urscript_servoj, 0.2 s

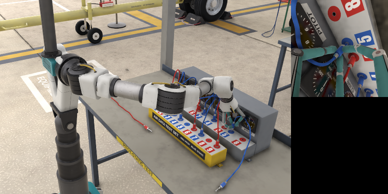R joints 98 65 -110 92 80 -52 -93, 703 -461 116, 43 4 -90, -53 82 -22, 13, tips 0 -13 199, 11 7 199, -10 7 199. Torso joints 377. Base. Camera -408 -1311 1020, 49 72 -49, 83 -56 1
servoj([1.7044, 1.1292, -1.9185, 1.6089, 1.3998, -0.9056, -1.6263])
rq_move(237)
set_thumb([0.000, -0.013, 0.199])
set_index([0.011, 0.007, 0.199])
set_middle([-0.010, 0.007, 0.199])
set_torso([0.377])
set_base([0.000, 0.000, 0.0000])

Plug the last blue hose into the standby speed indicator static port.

servoj([1.7051, 1.1333, -1.9191, 1.6217, 1.3889, -0.9059, -1.6150])
rq_move(255)
set_thumb([0.000, -0.005, 0.196])
set_index([-0.002, -0.001, 0.195])
set_middle([0.002, -0.001, 0.195])
set_base([0.000, 0.000, -0.0003])
